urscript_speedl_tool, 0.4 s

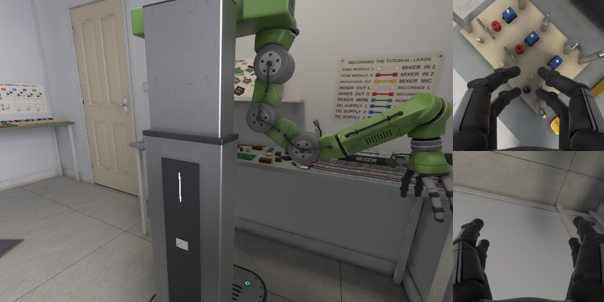R 554 266 521, 18 98 -9, 23 5 97, 126, tips 18 -74 147, 18 74 147, -18 74 147, -18 -74 147. L -447 254 1471, -16 87 47, 95 0 32, 23, tips 19 20 147, 18 -20 147, -18 -19 147, -18 19 146. Base. Camera 1107, 1 24 97, 100 -2 0

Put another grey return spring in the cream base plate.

speedl(in_tool([0.000, 0.000, 0.000, 0.00, 0.00, 0.00]), a=5) # right
rq_move(0) # right
set_thumb([0.000, 0.000, 0.000]) # right
set_index([0.000, 0.000, 0.000]) # right
set_middle([0.000, 0.000, 0.000]) # right
set_ring([0.000, 0.000, 0.000]) # right
speedl(in_tool([0.027, 0.169, -0.019, -0.01, 0.09, -0.01]), a=5) # left
rq_move(204) # left
set_thumb([0.000, 0.000, 0.000]) # left
set_index([0.000, 0.000, 0.000]) # left
set_middle([0.000, -0.003, 0.000]) # left
set_ring([0.000, 0.000, 0.000]) # left
set_base([0.000, 0.000, 0.000])
